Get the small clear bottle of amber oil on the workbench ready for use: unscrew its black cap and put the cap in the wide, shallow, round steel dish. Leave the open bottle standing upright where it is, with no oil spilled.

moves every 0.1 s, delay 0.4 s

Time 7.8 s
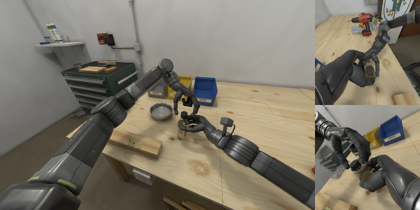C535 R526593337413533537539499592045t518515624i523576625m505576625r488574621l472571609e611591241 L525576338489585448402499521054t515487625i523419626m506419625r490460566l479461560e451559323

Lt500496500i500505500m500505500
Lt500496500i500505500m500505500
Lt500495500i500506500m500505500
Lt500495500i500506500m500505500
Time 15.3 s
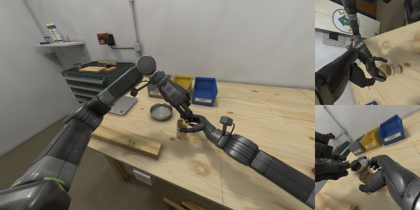C535 R525593337413534537539501592055t515515625i521584626m504588625r488587622l474585610e611591241 L521572336547585525453500588053t515487624i523419625m506419625r490460566l479461560e428564321

R500500499m500495500r500495500l499503498
R500501499m500495500r500495500l499508498 Lr500500499
R500502499m500495500r500495500
R501503499m500498500r499495500
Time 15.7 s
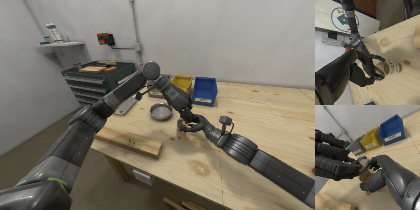C535 R525593338413534537539501592058t515511624i521585625m504583625r488583622l474582611e611591241 L524577337547585525453500588053t515487624i523419626m506419626r490460566l479461560e429566321

R500502499t501522497i500489499m500495499r499500500l500502499
Rt503542489i499478497m500491497l500499500
Rt505552480i499472494m500485495r500501500l500497501
Rt504547482m500482495r501490498l500496501
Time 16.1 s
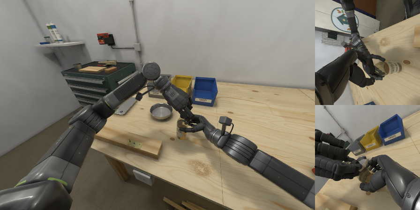C535 R525593338413534537539500592056t515510624i521585625m504578625r488576622l473588610e611591241 L524577337547585525453500588054t515488624i523419625m506419625r490460566l479461560e429566321

Rt504548479i500471493m501477493l500497501
Rr501490498l500499500
Rt503549478r501490498
Rt503550478m500478494
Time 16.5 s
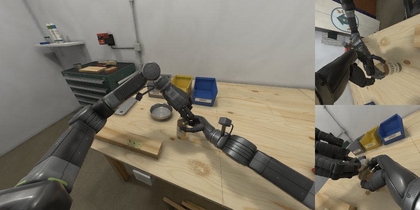C535 R525594338413534537539500592046t516518624i521579625m504579625r487577622l472589609e611592241 L524577337547585525453500588054t515488624i523419625m506419625r490460566l479461560e430566321

hold
hold
hold
R500500499
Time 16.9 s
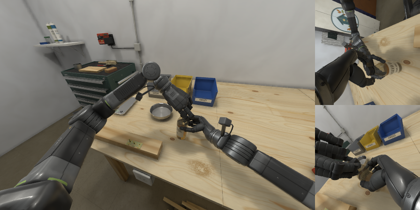C535 R525594338414534537539500592045t517517624i522578625m505578625r488575621l472586610e611592241 L524577337547585525453500588054t515488624i523419625m506419625r490460566l479461560e429566321

R500502499
R500503499
R500504499
R500504499 L501499499
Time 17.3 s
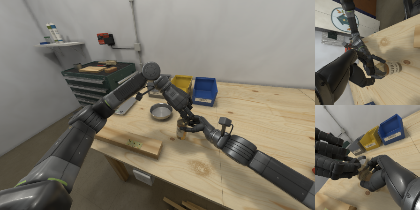C535 R525594338414534537539500592045t517517625i522577625m504577626r488574621l472586610e610592241 L524577337547585525453500588054t515488624i523419625m506419625r490460566l479461560e429566321

hold
hold
hold
R500504499t501551477l500499500 L499499500t500497500i500503500m500503500
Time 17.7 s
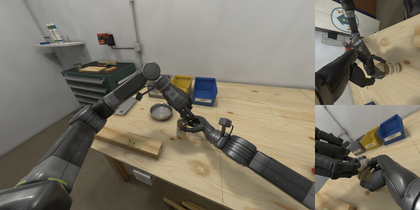C535 R525594338413534537539500592045t517517625i522577625m504577626r488574621l472586610e610592241 L524577337547585525453500588054t515488624i523419625m506419625r490460566l479461560e430566321

L499500501t500495500i500505500m500505500
L499501501t500495500i500505500m500505500
R500505499 L499501501t500496500i500505500m500505500
Lt500496500i500505500m500505500
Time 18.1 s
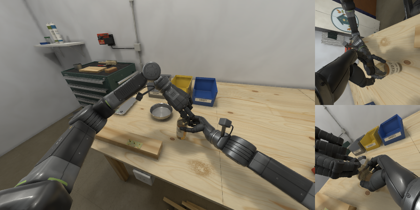C535 R526594338413533537539499592045t517517625i522577625m504577626r488574621l472586610e610592241 L524577337547585525453500588054t515488624i523419625m506419625r490460566l479461560e430566322

L500500500t500496500i500505500m500505500
Lt500496500i500505500m500505500
Lt500496500i500505500m500505500
Lt500496500i500505500m500505500
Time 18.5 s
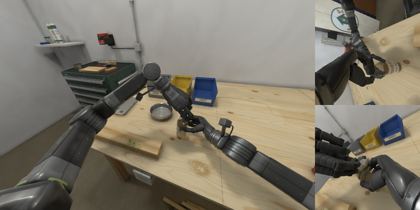C535 R526594338413533537539499592045t517517625i522577625m504577626r488574621l472585610e610592241 L524577338547585525453500588044t515483624i523424625m506424625r490460566l479461560e430566321

Lt500496500i500505500m500505500
Lt500495500i500505500m500505500
Rt500551477l500499500 Lt500495500i500501500m500505500
Lt500499500i500502500m500501500
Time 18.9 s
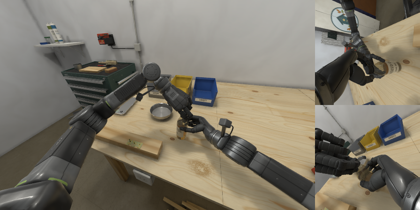C535 R526594338413533537539499592045t517517625i522577625m504577626r488574621l472585610e610593241 L524578338547585525453500588031t515478624i523432625m506432625r490460566l479461560e430567322

Lt502478493i499512496m500510495r500500498l500500498
Lt504460482i497521492m499519490r500500497
Lt506451472i496527488m499524486r500500497l501500497
Lr500500497
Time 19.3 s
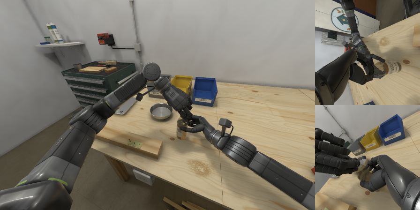C535 R526594338413533537539499592045t517517625i522577625m504577626r488574621l472585610e610593241 L524578338547585525453500588025t515475625i524434626m506436626r490460566l479461560e430567322

Lt507452472i497528487m500525486r500500497l501499497
Li499529487r500500497
Lr500500497l500500498
L501498499500492499500r500499497l500500498
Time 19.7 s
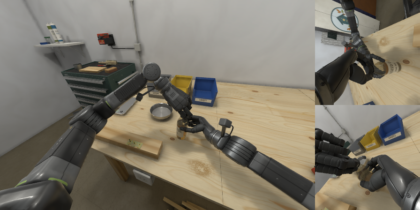C535 R526594338413533537539499592045t517517625i522577625m504577626r488574621l472584610e610592241 L524578338547585525453500588021t515472624i523435625m505437625r490460563l479461558e430567322

Rt499551477i498473493l500499500 L501497498500479500500
L501497497500469500500t507452472r500499498l500499498e477493495
R499505499 L501497497501464499500
L502497498501463499500i499527488r499499499l500499498
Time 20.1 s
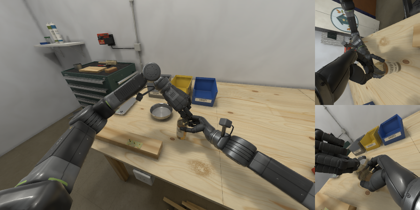C535 R526594338413533537539499592045t517517625i522577625m504577626r488574621l472584610e611592241 L524578338546585525453500588021t515472624i521435625m505437625r490460560l479460555e430567321

Rt500550478m501477492 L502497499501463499500
L502496500501463499500t516450471i499524490m499524488r500499499l500499499
L501495501502462500500
L501495501502468500500
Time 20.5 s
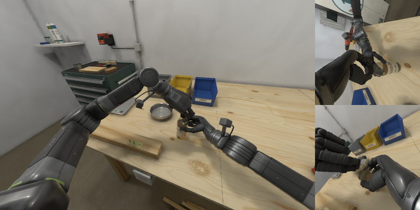C535 R526594338413533537539499592045t516518624i521578625m504578626r488575621l472583610e611592241 L524578338535585538426500568021t510472624i521437625m506437625r490459557l478459552e423565320

L500495502t521449471i497521492r499499499
hold
hold
L498495503503497501500t523449470m499525487
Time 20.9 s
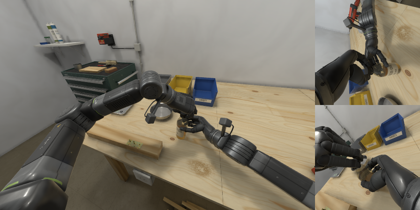C535 R525594338413533536538500593045t514518624i521578625m505579626r488576622l472583610e611592241 L524578337514586549404501527019t504473623i523440623m506438624r490458556l478458551e422561320

hold
Lt524448469
L499495503502495501500
L499496503501484501500
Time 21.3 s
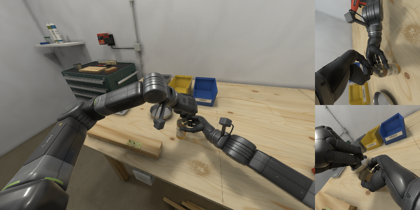C535 R525594338412533535537500593045t515518624i521579625m505579626r488576622l472583610e611591241 L524578337508586551401501513020t504474623i519440624m506437624r489457556l478458551e424560320

L500496502501473501500
L502497501501477501500t515449469i502527488
L503499499501489500500t506455474i503533485m500526485
Lt500458477i502535484
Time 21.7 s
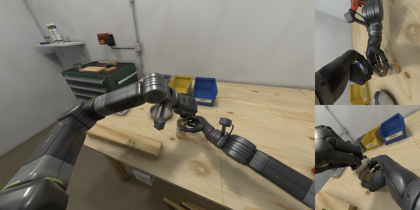C535 R525594338413533536538500593045t515518624i521578625m505579626r488576622l472583610e611591241 L524578337507585552401501512021t508474624i518439624m505438625r489457556l478458551e424560320

hold
Rt503550478r500491499 Lt497458477m500523485
L501501498499495499500t498476491i498518494m500512494
L502500499495484498500t503498499i499499500m500499500
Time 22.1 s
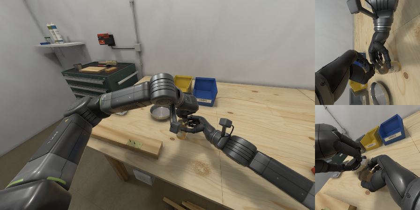C535 R526594338413533537539499592045t514517624i521577625m505578626r488575621l472583610e611592241 L524577339492585552401499486017t527467622i520431627m505439626r489457556l478458551e430557323

L503500500489472496500t504499499i499498500m500499500e523493504
L503499502483461493500i499498500
L502498502480455488500
L500497502479452484500t491495500i501508498m501504498r501502510l501503508
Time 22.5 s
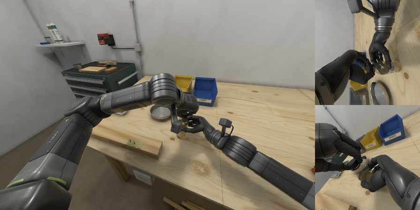C535 R526594338413533537539499592045t515517624i521577625m505578626r488575622l472583610e611592241 L524577339491585551401500484019t523470623i523433626m505439626r489457556l478458551e431557322

L497498502483451481500t491483496i501514496m501510496r501502508l501502506e513504501
L496498502487450481500t495469489i500520494m500517492r500501504l501501503e507489500
L497498500493448485500t503460482i498519493m500520490r500500497l500499498e509467498
L499498499497447492500t505464484i498515494m500519491e520449495
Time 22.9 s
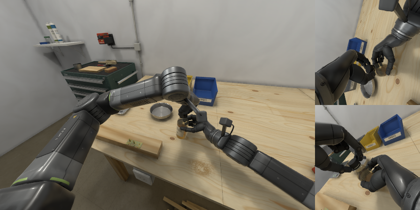C535 R525594338413533537539499592045t515517624i521577625m505578626r487575622l472583610e610592241 L524576338481595527419501441024t525472623i521430627m505437626r489457556l478458551e439555323

L501499498499446497500t505470488i497512496m500516493r500500497l500499498e533441490
L502499499500445500500t504476492i498509497m498513495r500499497l500499498e540442485
Re499502500 L501499499500444501500t503483495i498507498m498509497l500499498e545447480
L500499500499444501500t502487497i499505499m499507498r500499498l500499498e546455476
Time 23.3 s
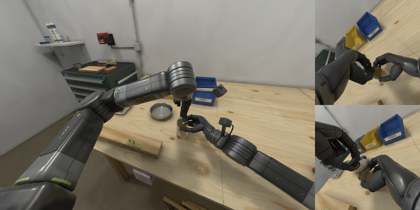C535 R525594338413533537539499592045t515517624i521577625m505578626r487575622l472583610e610592241 L524576338498600501474500403021t517472624i524437625m506437625r490459562l479460556e443551323

L500499500499444500500t500490498i499504499m500505499r500499498l500499498e547462473
L500499499500444500500t498493498i500503499m500504499e547470471
L500499499500444500500t498494498i500502499m500503499r499499500l501500500e544484475
L500499499500445500500t498495499r499500502l501501502e539499482
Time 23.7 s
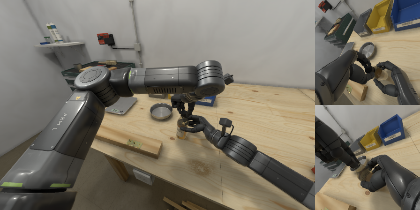C535 R526594338413533537539499592045t515517624i521577625m505578626r487575622l472583610e610592241 L524576339500600500545500411021t520472624i524436625m506438625r490459558l478459553e457529318

L500499500500456500500t500497500i500501500m500502500r500500501l500501501e530504487
L500499500500476500500t502499500i500500501m500501500r501500499l499500499
L500499500t502500500i500499500m500499500l500499499
L500500500500499499500t502501500i500498500r500500499l500499499
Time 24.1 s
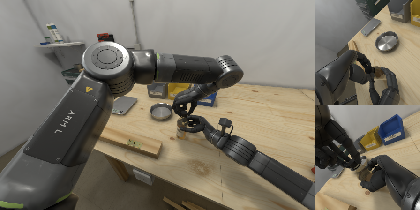C535 R525594338413533537539499592045t515517624i521577625m505578626r487575622l472583610e610592241 L524576339500600500594500466023t518474624i524436625m506437626r490458556l478458551e474517308

Lt501502500i500497500m500498500
Lt501503500i500497500m500498500
L499500499t499507500i500492500m500490500r500501502l501502502
Lt497508500i500490500m500485499r500502506l500501503
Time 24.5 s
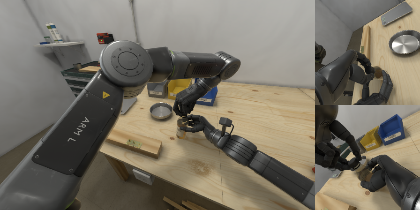C535 R525594338413533537539499592045t515517624i521577625m505578626r487574622l472583610e610592241 L524575339500600500600500505025t518475625i524435626m506436626r491458557l478458551e481518305

Lt497506500m501488499l500501504
Lt497502500m501496500l500501502
Lm500501500r500500502l501502504
Lm500502500r500500502
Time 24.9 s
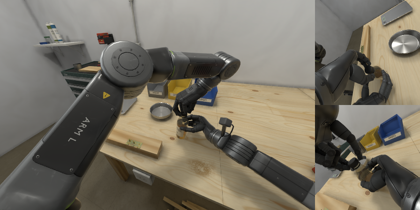C535 R525594338413533537539499592045t515517624i521577625m505578626r487574622l472583610e610592241 L524576339500600500600500505033t519478625i524430626m506431626r490458557l478458552e482518305

L499499500500512500500r500500502l501501504
L499499500500534500500m500501500r500500502e483490503
L499499499500553500500r500500502
Rt503551478m499478492r501491498 L498498499500560500500e462479503
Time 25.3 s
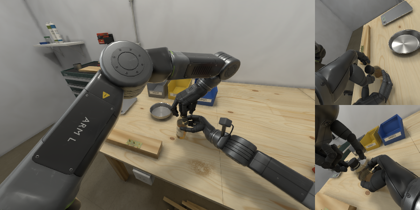C535 R525594338413533537539499592045t515517624i521577625m505578626r487575622l472583610e610592241 L524576339500600500600500505047t516484625i524422626m506421625r490460562l478460556e481518305

L498498499500561500500
L499498500500561500500e453485504
L499499500500561500500
L499499499500561500500e445501509
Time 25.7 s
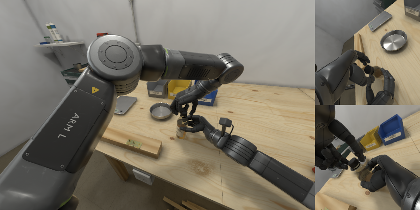C535 R525594337413533537539499592045t515517624i521577625m505578626r487575622l472583610e610592241 L524576339500600500595500467046t515484625i524422626m506422625r490460565l479461559e475514305

L499499499500560500500
L499499499500560499500e442516510
L498499500500548499500
L499499500500527499500
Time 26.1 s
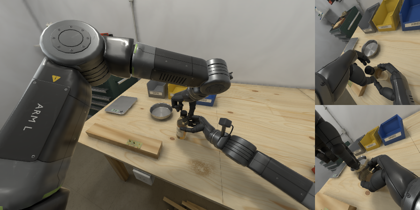C535 R525594338413533537539499592045t515517624i521577625m504578626r488574622l472583610e610592241 L525576339500600500540500408046t515484625i524422626m506423625r490460566l479461560e458508307

L500499500
hold
hold
hold
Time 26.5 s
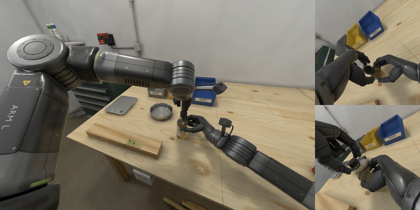C535 R525594338413533537539499592045t515517624i521577625m504577625r488574622l472583610e611592241 L525575338500600500460500408046t515484625i524422626m506423625r490460566l479461560e435514311

hold
L499500500
L499500500
hold
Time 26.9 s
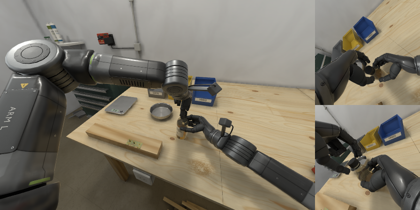C535 R525594338413533537539499592045t515517624i521577625m504577625r488574621l472583610e610592241 L525575338500600500457500409046t515484625i524422626m506423625r490460566l479461560e435514311

hold
L498499499t500497500i500504500m500503500
Lt500491500i500509500m500508500
L498500500t500488500i500512500m500512500
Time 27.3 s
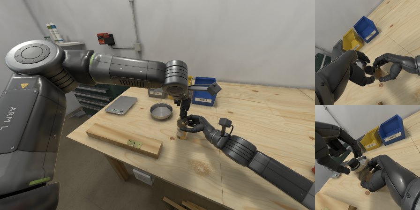C535 R525594338413533537539499592045t515517624i521577625m504577625r488574621l472583610e610592241 L524576339500600500458500409046t515484625i524422626m506423625r490460566l479461560e435515311

L499500500500497500500t500486497i499507498m500506498r500500499l500499499
L499500499500477501500t500499500i500503500m500501500r499500500l500499500e520489496
L499499499500456501500t500497499i500503499m500501500
L501498499500442500500t502481494i499512497m500510497r500500499l500500499e556481490
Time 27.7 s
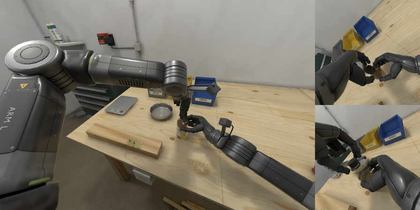C535 R525594338413533537539499592045t515517624i521577625m504577625r488574621l472583610e610592241 L524576339500600500458500409040t515481625i524426626m506426625r490460566l479461560e434515311

L501499499500439500500t505462484i497520493m499519492r500500497l500500497
L501498500500438500500t508456478i496524491m499519491e559495490
L500498500500438501500t509462482i497522492m499513494r500500497l501499497
L500498500500438501500t509467486i498519494m500510496r500500497
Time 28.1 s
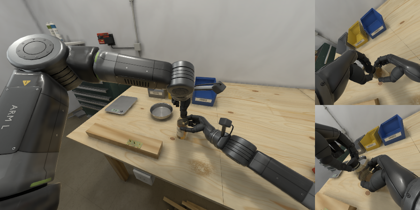C535 R526594338413533537539499592045t515517624i521577625m504577625r488574621l472583610e611592241 L524576339500600499484499401027t514474624i524433626m506432625r490460566l479460559e441511310

L500498500500438501500t509474490i498515495m501507497l501499498e547520497
L500499501501438500500t510482494i497511497m501503499r500500497l500500498
L499499501501442500500t510487497i497509498m501500501l500500498e536519496
L498495501500461500500t509491498i498507498m500498501r500499497l500500498e523508493
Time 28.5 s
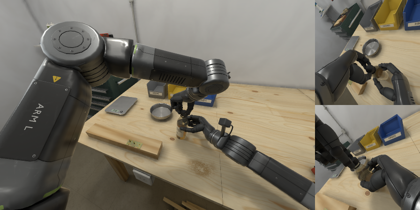C535 R526594338413533537539499592045t516517624i521578625m504578625r488574621l472583610e610592241 L524576339501600499561499421017t511469623i524435625m505440623r490460562l479460556e463509307

L498491501500484500500t507493498i498506498m500497501l500499498e512499493
Rt500550478i500473492 L498487501500502500500t505494499i498505499m500496501
L499484501500513500500t503496499r500498500
L500484500500519500500t502494499m500499500r500499501l500500501e491492499
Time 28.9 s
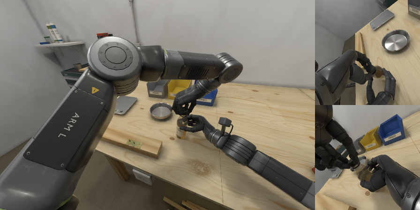C535 R525594338413533537539499592045t517517624i521578625m504578625r488574621l472583610e610592241 L524576339500600500600500497019t513471624i525434626m506440623r490460559l479459553e480517305

L500485500500521500500t500494499i500507498m500501500
L500490500500514500500t500495499i500506498
L499495500
Li499505499
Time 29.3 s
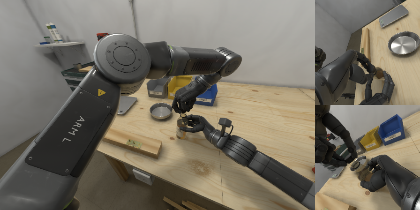C535 R525594338413533537539499592045t516517624i521577625m504577625r488574621l472583610e610592241 L523572339500600500600500497023t517472624i523433626m506436624r490459557l478459552e480514303

L499499500t501494499
hold
hold
R500503500t500540487i499480496m500483495r500494499 L495499507500506500500
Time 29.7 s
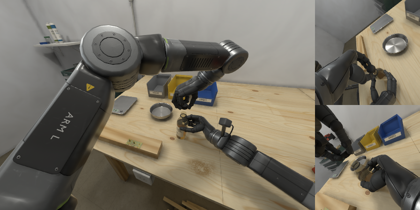C535 R525594338413533537539499592045t515517624i522577625m504577625r488574621l472583610e610592241 L524568339500600500597500478023t516472624i524433625m506437624r490458558l478459553e478512303

R500501500t499515498i500493499m500494499r500498500 L490498515500513500500t500495499
R499500500t500499500i500501500m500501500r500501500 L484497525500521499500t500496499m500499500r500500501l501501501
R500499499 L481497530500527499500
R505498497i500501500m500501500r500501500l500502500 L479498535500530500500t501496499
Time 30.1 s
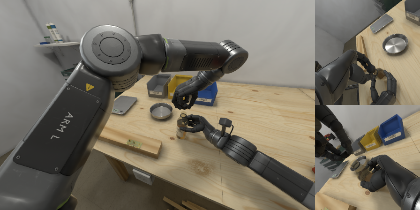C535 R525594338413533537539499592045t515517624i522577625m504577625r488574621l472583610e610592241 L524568339500600500598500478022t516472624i524433626m506437624r490458558l478459553e477512303

R512497494t500500499i500501500m500501500r500502500 L479500537501531500500t501494499i500506499e467496508
R524494489t500497499i500505500m500505500r500505500l500505500 L479500537501531500500t502492498i499507498m500502499r500500499
R535491484t500490499i500512500m500511499r500510500l500509498 L479499536501531500500t502490497i499508498m500503499r500499498l500499499
R544485481t500487500i499515500m500515500r500514500l500513495 L479501536500531500500t502489498l500499498
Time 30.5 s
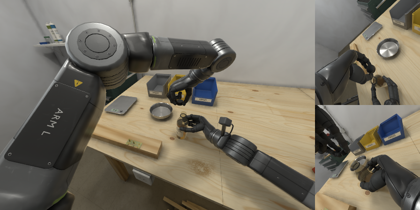C535 R525594337413534537539500592050t516514625i522578625m504579626r488575621l472583610e610592241 L519567347500600499589499455023t515473624i523433626m506436624r490458559l479459554e469510305

R544480481t500486500i499516500m500516500r500517500l500515493e529462468 L480504536500530499500t502488498i499509498m500502500r499499498
R542473483t500486500i500515499m500516500r500517500 L481511535500529499500t502488497i499510497
R537471485i500509499m500510500 L481519535501525499500t502490498i499509498r500500499l500500499e471517510
R527475488i500503500m500503500r500506500 L482531533501516500500t501494498i499507498m500499500r500500499e482521511
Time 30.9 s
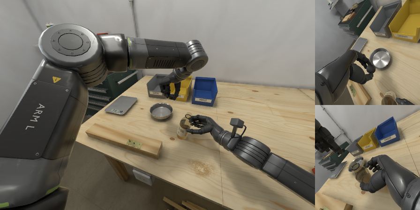C535 R536592333414534537540501592064t516508624i522587625m504587625r488583622l472591609e619585231 L510567364500600499558500419021t516472624i524433626m506438624r490458558l479459553e452511309

R516483491i500498501 L483541529t501496499m500498501
R507492495m500498500 L489552520t501498500i499506499m500497501r500500501l501500501e495534515
L494552511i499505499r500501502l501501502e497533514
Rl500499501 L498542503500500499500t501497499i499504499m500498500r500501503l501501503e499523509
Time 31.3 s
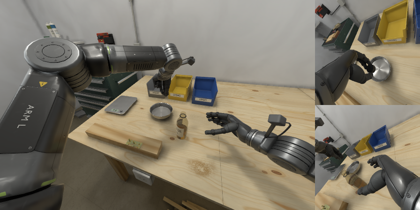C535 R551583327414534537540500592096t515493624i521604625m504604625r488601622l472604602e626572222 L504571376500600499528499404020t515471624i524433626m506439624r490457557l478459552e442515312

Rl500498501 L499526500r500501503l500501503e500513505
L498513498t501497499i500503499r500501503l500501503
Lt501495499i500504499r500501503
Rl500499501 Lt501494499m500501500r500500501
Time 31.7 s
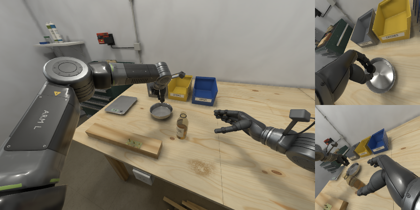C535 R555579325413534537540501592096t515491624i521602625m504603626r488603622l472604602e628567218 L500589385499600499523499403023t515473625i524434626m506437625r490458557l479459552e439526317

Lt501492499i499505499m500502500r500499499l500499499
Rl500500501 Lr500499498l501499498
L500499499t501494499i499506499r500499497
Lt501496499i499505499m500499500r500500498
